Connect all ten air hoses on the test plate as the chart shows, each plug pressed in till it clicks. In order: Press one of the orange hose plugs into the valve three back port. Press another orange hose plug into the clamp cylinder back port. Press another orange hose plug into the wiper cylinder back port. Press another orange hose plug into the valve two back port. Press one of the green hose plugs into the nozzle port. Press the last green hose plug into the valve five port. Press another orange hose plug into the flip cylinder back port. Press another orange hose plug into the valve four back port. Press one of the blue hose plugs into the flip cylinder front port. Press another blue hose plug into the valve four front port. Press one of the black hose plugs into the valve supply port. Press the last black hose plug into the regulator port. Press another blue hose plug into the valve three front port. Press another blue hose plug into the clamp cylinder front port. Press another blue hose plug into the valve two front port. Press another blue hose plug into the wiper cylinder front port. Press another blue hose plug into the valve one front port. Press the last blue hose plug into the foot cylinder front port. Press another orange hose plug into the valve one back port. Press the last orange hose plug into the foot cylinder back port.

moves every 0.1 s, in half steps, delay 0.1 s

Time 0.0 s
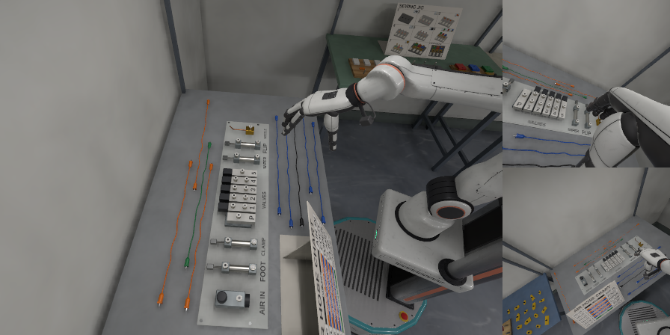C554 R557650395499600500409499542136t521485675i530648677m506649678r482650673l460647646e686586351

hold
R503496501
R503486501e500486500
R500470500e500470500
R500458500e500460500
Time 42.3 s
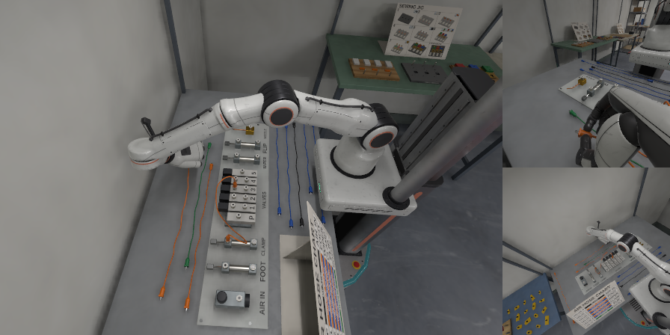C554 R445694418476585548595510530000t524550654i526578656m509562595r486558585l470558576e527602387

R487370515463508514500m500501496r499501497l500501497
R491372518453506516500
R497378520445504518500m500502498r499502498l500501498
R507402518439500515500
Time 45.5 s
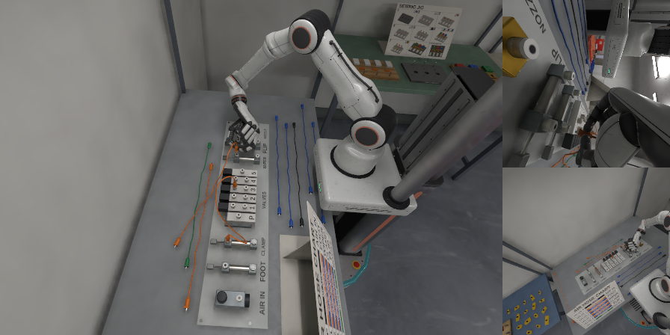C554 R495703423456553428584497446000t524550654i526578656m509564589r486561579l469559572e548589443

R502516498
R502510500
R502508500
R502510500
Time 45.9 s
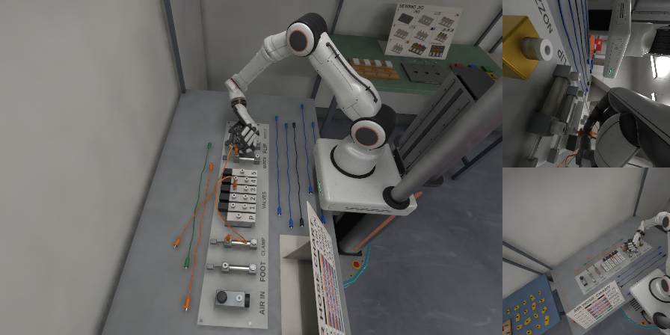C554 R496706423456553427584495446000t524550654i526578656m509564589r486561579l469559572e547592444

Rt502507497i502493496
Rt502508497i501491496
Rt503510496i502490495
Rt503511495i502488494
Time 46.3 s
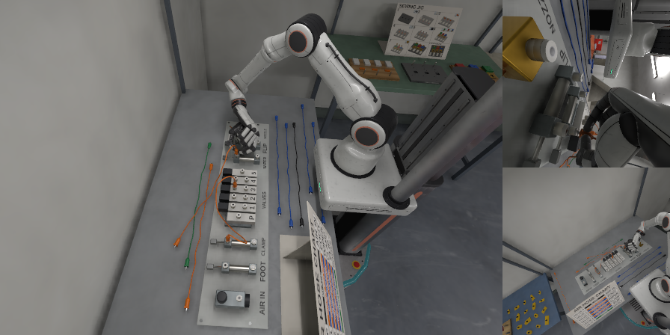C554 R496707423456553427584495446000t523550654i526578657m509564589r486561579l469559572e547592444

Rt503513494i503487493
R502502498t503514493i503486492
hold
Rt503514493i502485491
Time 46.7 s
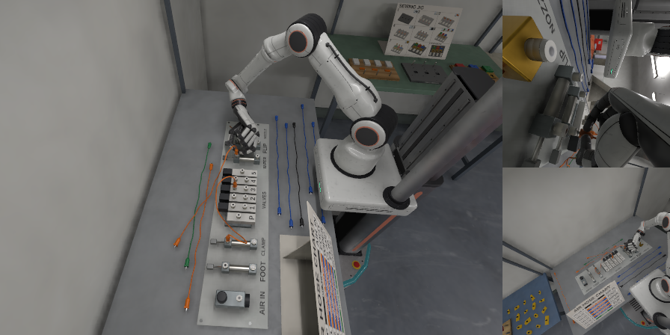C554 R496707423456553427584495446000t523551654i527578657m509564589r486561579l469559572e547592444

R502504502t505522489i504478486m500500501
R504506504t505523488i504477485
R504510504t505525487i505476484
R504516502
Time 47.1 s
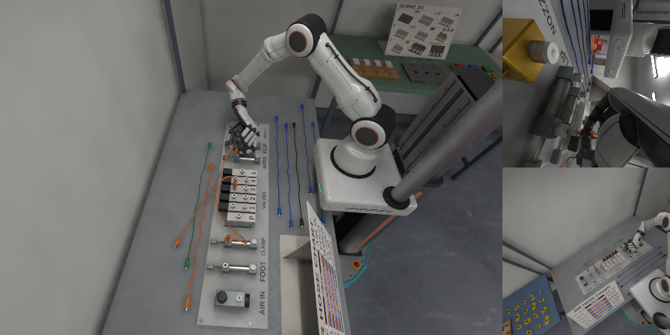C554 R496708423456553427584495446000t522551654i526578657m509564589r486561579l469559572e547593445

R504518502t506524487i505475484
R504522500502500500500m500500499
hold
hold
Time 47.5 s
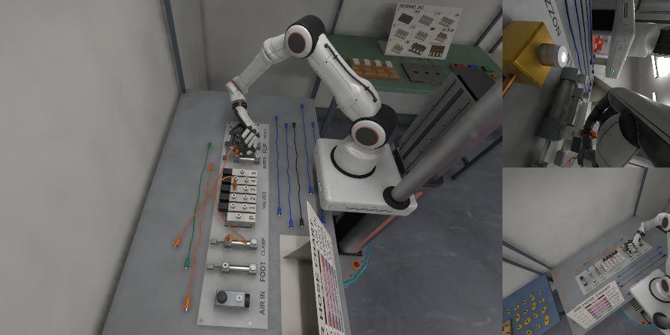C554 R496709423456553428584496446000t521552654i526579658m509564589r486561579l469559572e546594445

R502502500t504516492i503483490
R502492500t501504498i501496498
R504490502t499499500i498500500m500500501
R506490506t498498500i494502500
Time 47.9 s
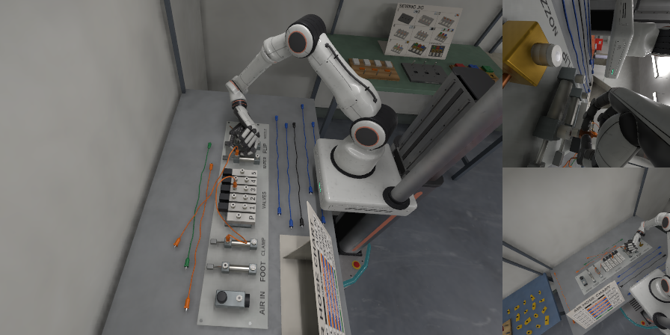C554 R496708424456553428584495446000t522551654i528579658m509564589r486561579l469559572e547593445

R509480514t499497500i498502500
R513470523t500497500i500503500
R519462531t501493500i499509499m500499504r500499502l500499502
R523456533t502495500i499508499m500498509r500495505l501496504
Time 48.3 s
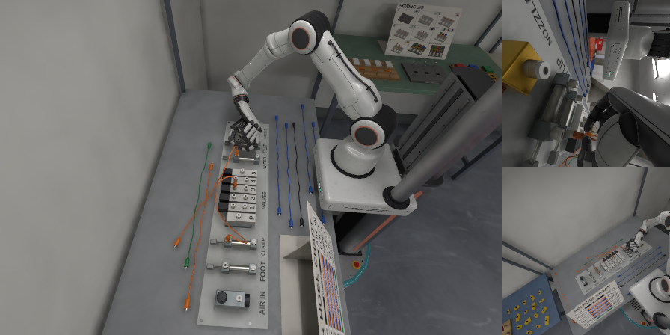C554 R499703428456553428584496446005t521547654i526583658m509564590r486561580l469559572e550590446

R517470521t503498500i499505499m500497511r500499507l500499506
Rm500499510r500499505l501499504
R500500496m500500503r500502507l501499508
Rm500500503
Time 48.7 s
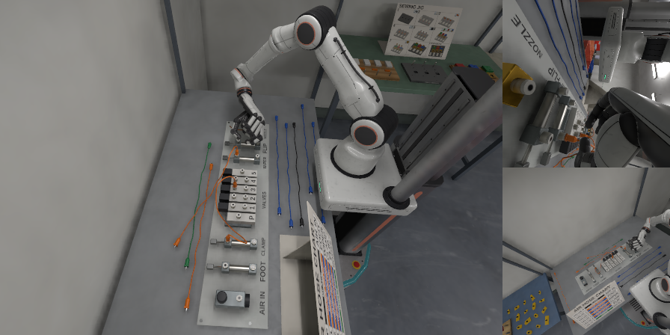C554 R501699431456553428584496446009t524545654i525588657m509562602r486559587l469556579e552588446

R502492498t500498500i499502499m500500503r500500503
R502466498502498504500t500492500i499507499r500499502l500500502
R500436498506494510500t499488502i498511500
R498426490517486525500t500490501i499509500r500499502
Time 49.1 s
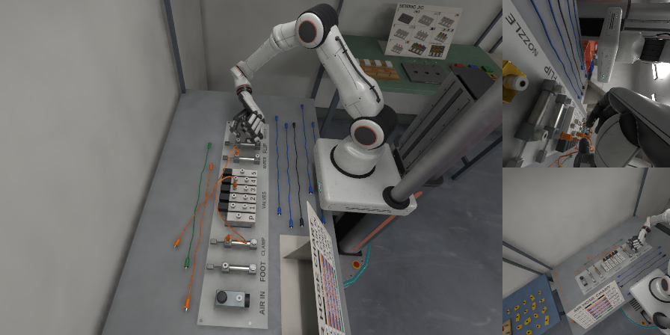C554 R500692431455553428585500447019t524538655i524595656m509562605r486558592l469555584e555582443

R495434478526476535500t500495500r500499502
R489442469530470541500
R486456465530468541500
R482464461528464539500
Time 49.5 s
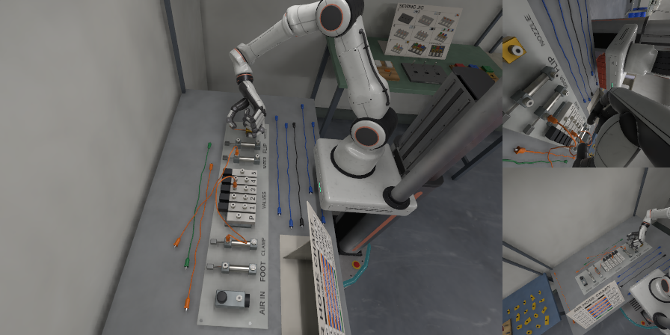C554 R498680425454555430588536469026t524534655i523600656m509562605r486557594l469555584e565567429

R480468459528462539500
R476474457526464539500
R476478455526464537500
R472480451526460539500
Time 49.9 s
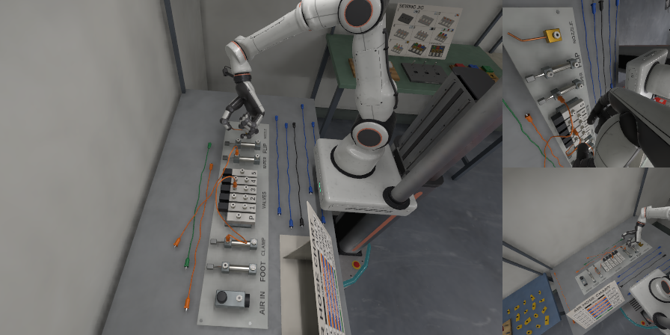C554 R492674416457556429577564504026t524534655i523600656m509562605r486557594l469555584e573559416

R470482449524460539500
R468486447522460537500
R464488444524460539500
R465492442524460539500
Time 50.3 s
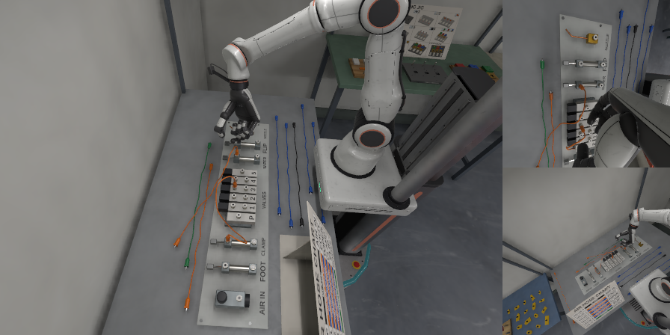C554 R485672404464558427548579538026t524534655i523600656m509562605r486557594l469555584e580555407

R465494440522460537500
R459496436522458537500
R457500432522458537500
R457504430520458539500
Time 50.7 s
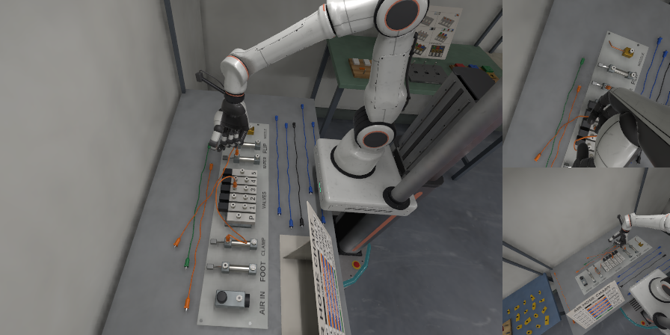C554 R476671390472561426509578562026t524534655i523600656m509562605r486557594l469555584e583553402

R457506426520458539500
R457510424520460537500
R455514420522460537500
R456520416522458537500
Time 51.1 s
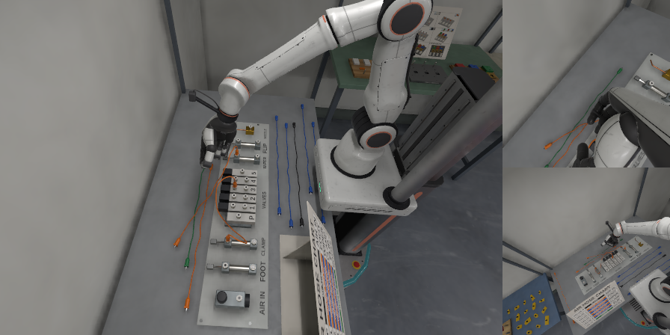C554 R466674373479567429467564570026t524534655i523600656m509562605r486557594l469555584e581554398

R456524410522458539500
R460532410520460537500
R462538408520460537500
R464552406524460539500
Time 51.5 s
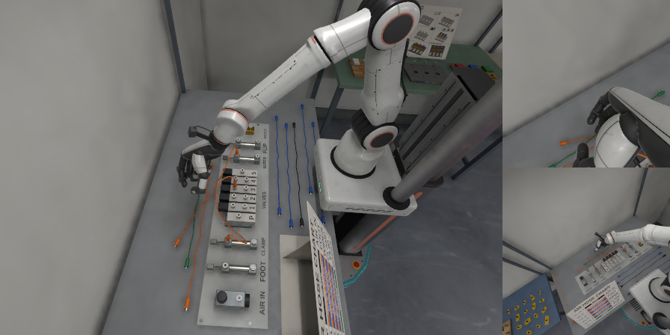C554 R457681352483574435430537561026t524534655i523600656m509562605r486557594l469555584e572558391

R468564406524462537500
R478578411523464533500
R487590423521468527500
R496596446517476521500
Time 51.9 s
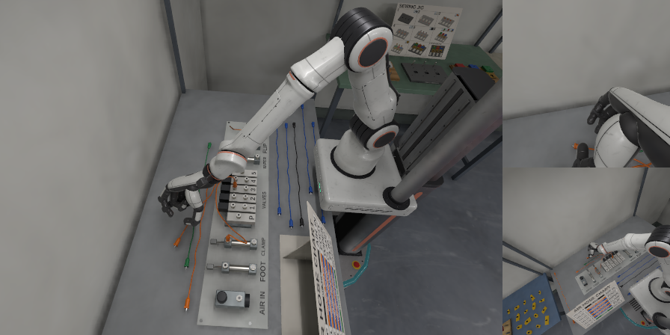C554 R451698333482582445409508541026t524534655i523600656m509562605r486557594l469555584e557568381

R501588470511486515500
R505576488506494508500
R502560498502498502500
R502532504
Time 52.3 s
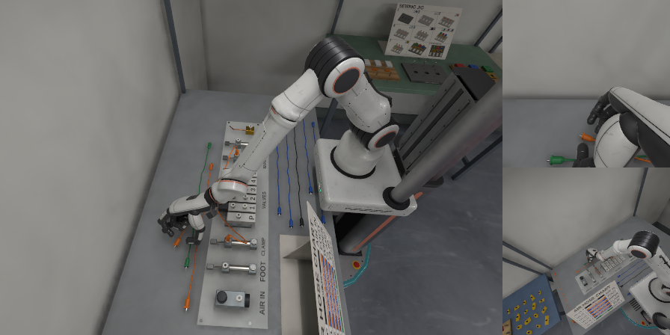C554 R450714329481584449406499534026t524534655i523600656m509562605r486557594l469555584e548577375

hold
hold
hold
hold
hold
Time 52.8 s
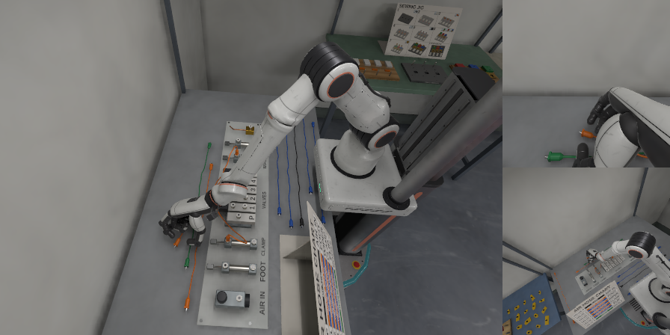C554 R450716329481584449406500534026t524534655i523600656m509562605r486557594l469555584e547578375

hold
R502498504
hold
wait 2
R486512507t501508500i501495500
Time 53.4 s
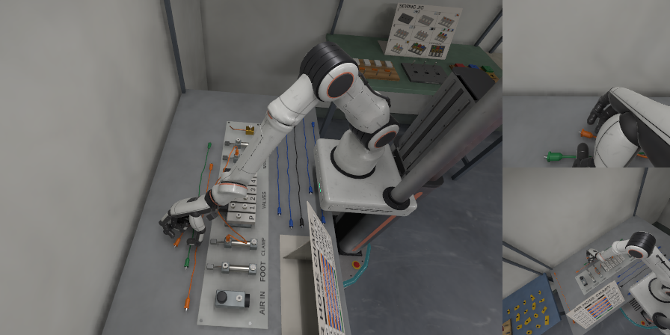C554 R450716330481584449406500534026t524534655i523600656m509562605r486557594l469555584e547578375

R473526511500502500500
R475530511i500495500
R490522506500502502500t500502500i500495500
R498518504i500495500
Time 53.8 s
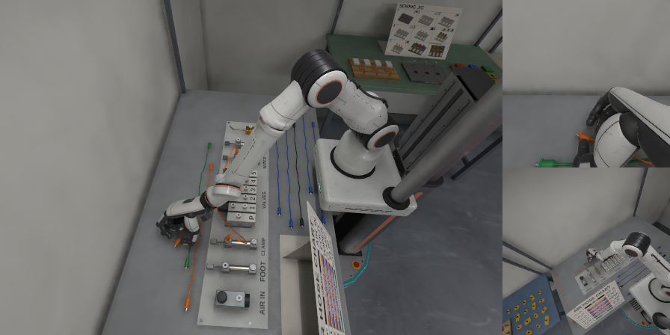C554 R445722331481584449406500535015t525541655i524594656m509562605r486557594l469555584e542583374

R500516502i501495500
R502512502t500502500i501495500
R504508502t500503500i501495500
Ri500495500
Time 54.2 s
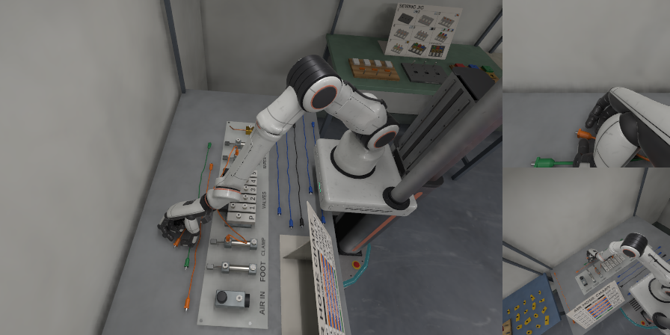C554 R445724331480584449406499535011t525543654i525588656m509562605r486557594l469555584e540585374

Rt499503500i500495500
Rt499503500i500495500
Rt499504500i500495500
Rt499504500i501495500
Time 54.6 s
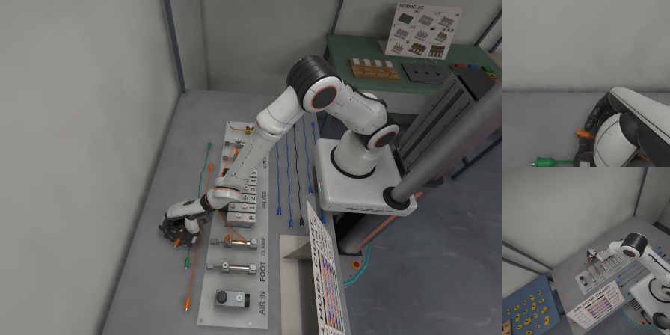C554 R445724331480584449406499535005t525546654i526582656m509561605r486557594l469555584e540586374

Rt499504500i501495500
Rt499504500i501495500
Rt499502499i500498499
Rt500508497i501492496m500500497r500500497l501501497
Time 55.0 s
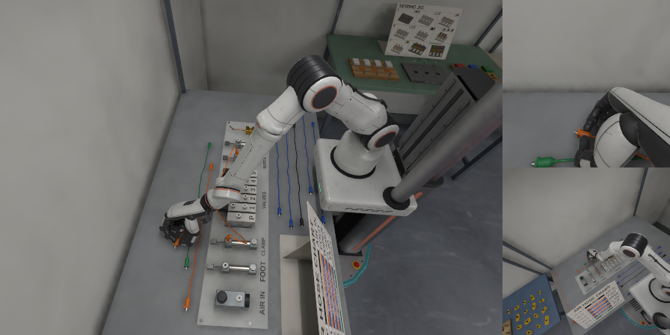C554 R445724331480584449406499535001t525548655i526578657m509561605r486557594l469555584e540585374

Rt500514494i502487493m500500495r500500496l501501496
Rt501515494i503486492r500500496
Rt501515494m500500495r500500496l501501496
R502490502m500500496r500500496
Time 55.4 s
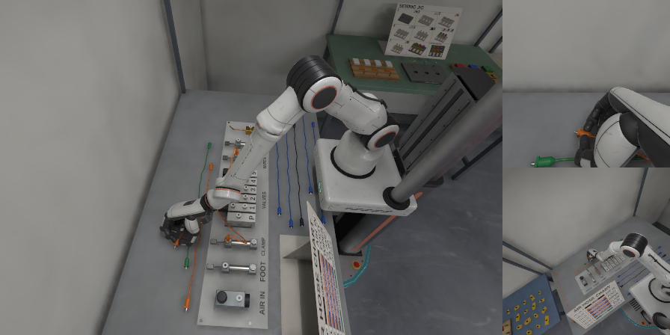C554 R445725331480584449406499535000t526549654i528577656m509562599r486557589l470557580e540586374

R502460502i501486493m500500496r500500496l501501497
R504428500500498498500t501512495i500489495m500500496r500501496l500501497
R508412502502492492500m500500496r500501496l500501497
R512414505505486486500t502514494i502488493m500500496r499501496l500501497
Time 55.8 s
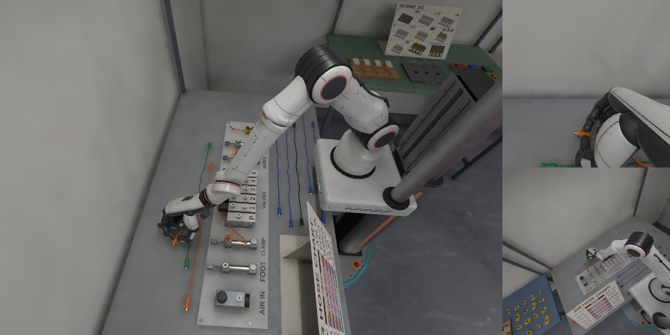C554 R446712331483585449406501533000t524549655i527577656m509562594r486558584l470558576e547577377

R516420511513484483500t502515493i502486492m500501496r499501496l500501497
R521424521523484477500
R525436519527484477500m500502498r500502498l500501498
R523452517527488481500m500502498
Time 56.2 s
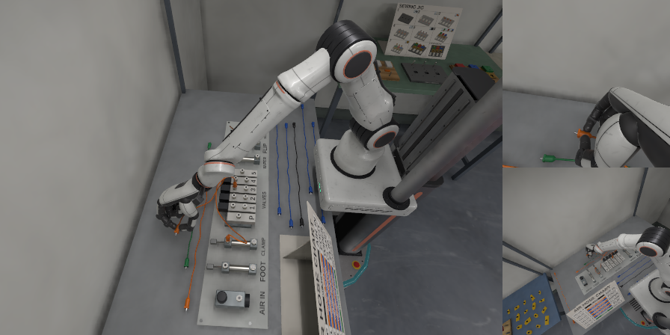C554 R451697335501592460403511524000t524549655i526577656m509563590r486559580l469559573e557568381

R523468519527492485500
R523472523529494485500
R531466529541494484500
R543462534553494482500
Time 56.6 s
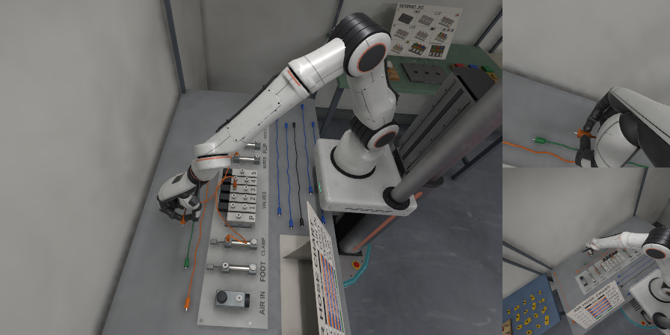C554 R457691341514598483404517522000t524549655i526577656m509565589r486560580l469560572e561565380

R550466538557498484500
R554470540561500487500
R558478545563502489500
R560484547564506493500
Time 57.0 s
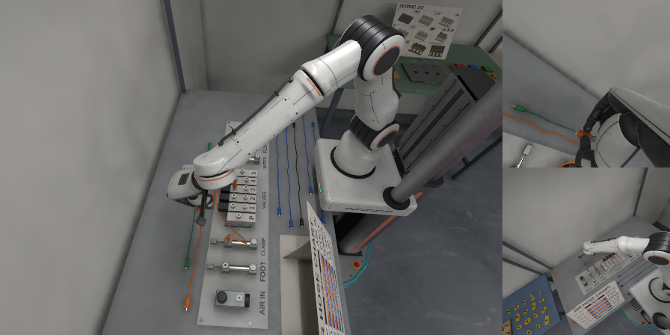C554 R469685352523594524406515530000t524549655i526577656m509565589r486560580l469560572e565565374

R568492551566506495500
R574502553564506495500
R579516560562506495500
R581532564562504495500
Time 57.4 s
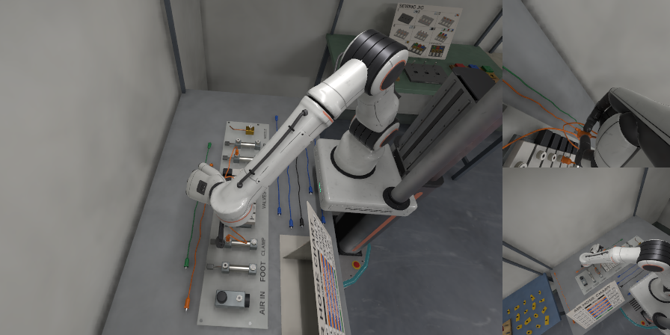C554 R485684365527574561408502539000t524549655i526577656m509565589r486560580l469560572e564569365

R564552551550500492500
R545568534536498490500
R523566519520500493500
R508552508
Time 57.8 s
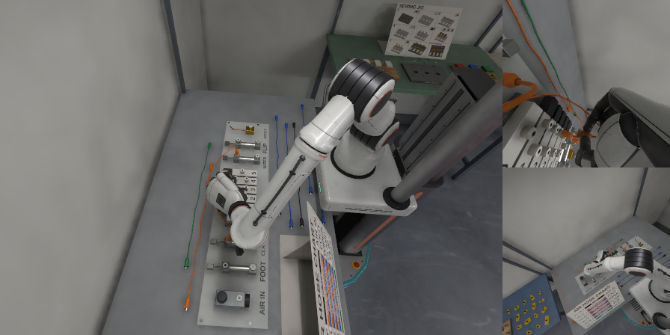C554 R495696374530554579408495538000t524549655i526577656m509565589r486560580l469560572e557579355

R502528504
R502508502
hold
Rt501511495i502490495r499502499
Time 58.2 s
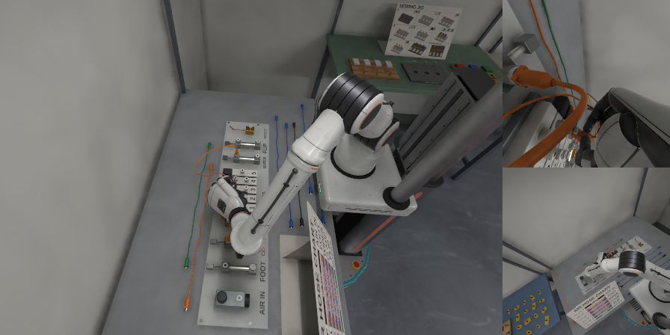C554 R495700374531553579408496539000t524549655i526577656m509564589r486560580l469560572e556582354

Rt501507497i501494497
hold
Rt501507497
hold
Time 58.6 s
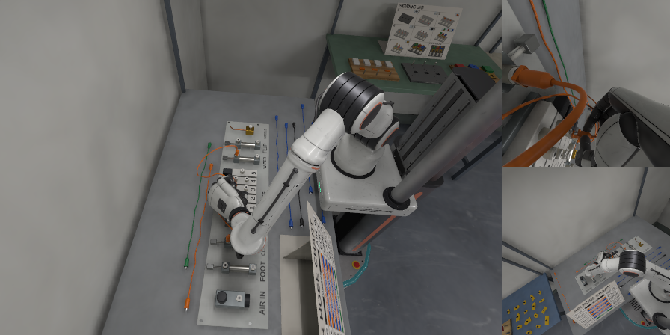C554 R495700374531553579408496539000t524549655i526577657m509564589r485562579l469560572e556582354

hold
hold
hold
R502504502
R502510502
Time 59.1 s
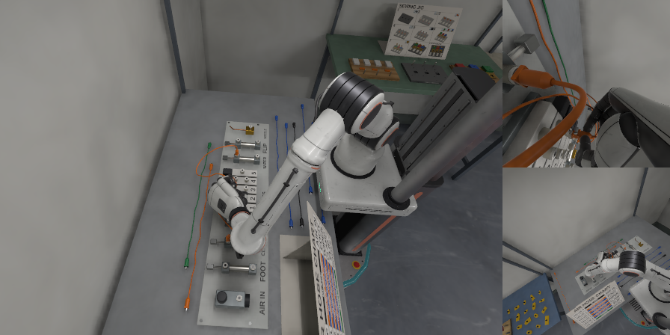C554 R495700374531553579408496539000t524549655i526577657m509564589r485562579l469560572e555582354

R502508502
hold
hold
hold
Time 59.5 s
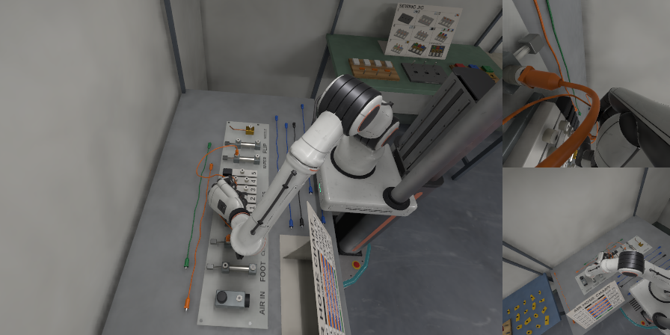C554 R495702374531553579408496539000t524549655i526577657m509564589r485562579l469560572e555583353

R504500502502500506500
R504502504505500512500
R504506504506500510500
R502508502
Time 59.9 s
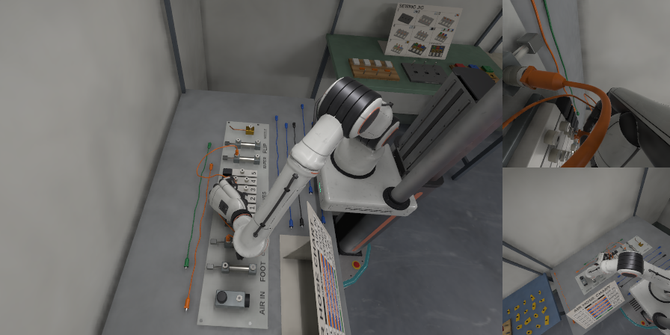C554 R495702374527553580408489538000t524549655i526577657m509564589r485562579l469560572e555584352

R502510500t501508497i501493497
R502510500
R502508502t502509496i502492496
Rt503510496i502490495
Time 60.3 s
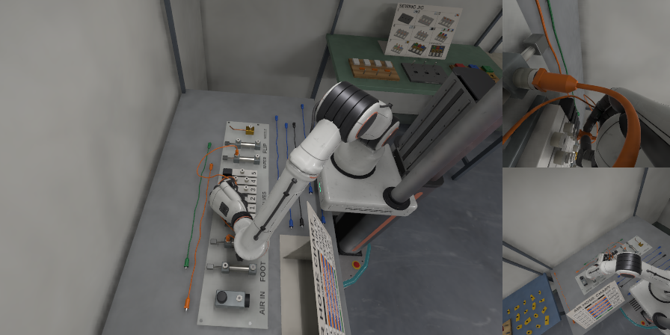C554 R495704374527553580408489538000t523550655i526577657m509564589r485562579l469560572e554585351

Rt503512495i502489494
Rt503513494i502488493
Rt504515494i503486493
Rt504516493i503485492
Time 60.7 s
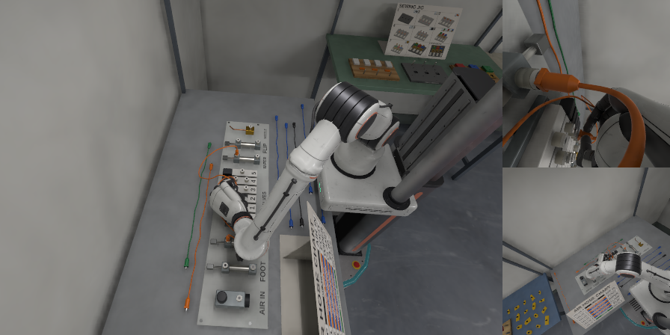C554 R495704374527553580408489538000t523550654i527577657m509564588r485562579l469560572e554585351

R502502502500500502500t505522489i504480487m500499501r500500501
R502506498502500504500t505525487i503476484
R500508498502500506500t505526486
R500512500r500500499
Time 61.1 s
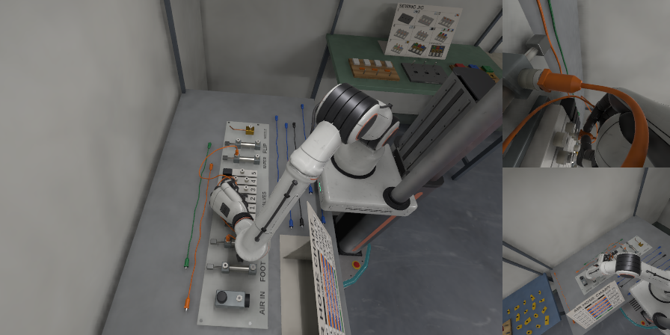C554 R495705374526553581409486539000t522550655i526577657m509564589r486561580l469560572e554586350

R500516500t506526486i505475483
R500520502
R500520502
hold
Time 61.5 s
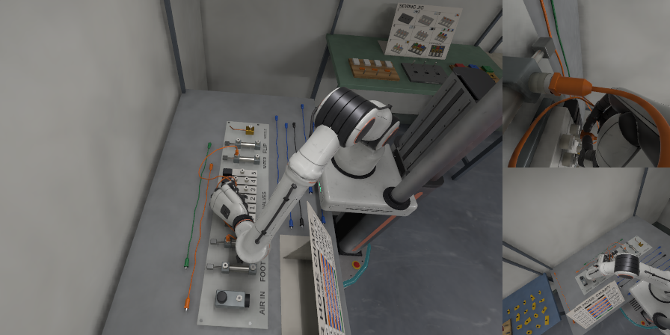C554 R495707373526553581409486538000t519551654i526578658m509564589r486561579l469560572e553588349

hold
hold
R502500504t508524488i505475483l500500501
R502492504t507516492i503485489m500499504r500498503l501499502
R502488502t506502498i500501496m500497510r500498505l502497508
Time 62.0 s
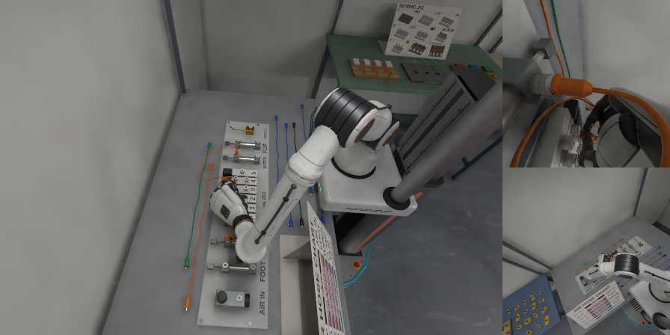C554 R495707373526553581409486538000t520551654i526577658m509563590r486561580l469559573e554587350

R500486498t504495500i498510498m500499510r500497512l501497507
R495480486t503494500i498512499m500500507r500498511
R491472474t501493501i498510501m500500503r500499507l500499502
R492462466t500497501i499503501m499500503r500500503l500500502
